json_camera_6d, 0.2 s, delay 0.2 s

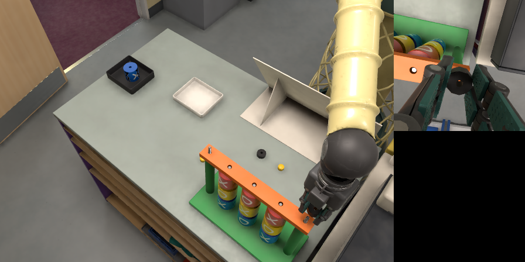R 263 170 779, 4 58 82, 68 58 -44, 26. Camera 1045, -3 -57 -82
{"arm": {"position": [0.263, 0.170, 0.779], "rotation": [0.730, -0.573, 0.371, 0.682, 0.584, -0.441], "gripper": 0.026}}

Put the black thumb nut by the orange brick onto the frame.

{"arm": {"position": [0.251, 0.180, 0.777], "rotation": [0.731, -0.573, 0.371, 0.682, 0.584, -0.441], "gripper": 0.001}}
